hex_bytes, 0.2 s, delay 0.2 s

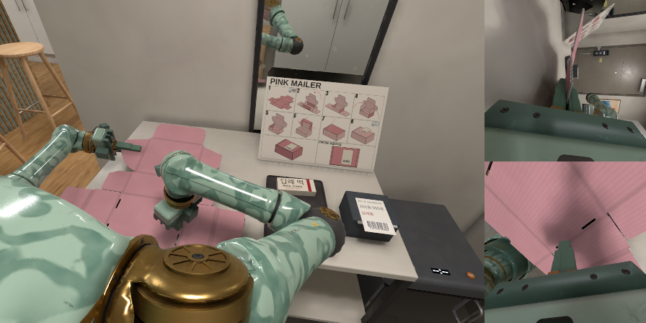R -140 546 410, -17 98 12, 58 0 82, 0. L -321 513 678, 98 18 3, 18 -94 -30, 2. Base. Camera 597, 3 63 78, 100 -5 0

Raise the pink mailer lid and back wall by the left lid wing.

7B18B37BE940893A6AFFF800800800800800800FFF800800800
